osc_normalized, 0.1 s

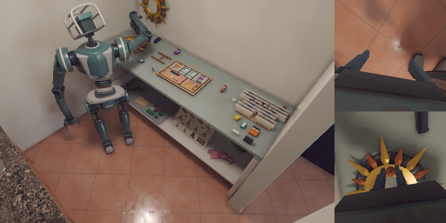R 554 -492 926, 17 -20 -97, -77 -63 -1, 25. L 96 375 295, -1 1 -100, 0 -100 -1, 110. Base. Camera -1395 55 1996, 59 -29 -75, -39 -92 4

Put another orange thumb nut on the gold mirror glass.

[0.000, 0.000, 0.000, 0.000, 0.000, 0.000, 0.74, 0.000, 0.000, 0.000, 0.000, 0.000, 0.000, -1.00, 0.000, 0.000, 0.000]
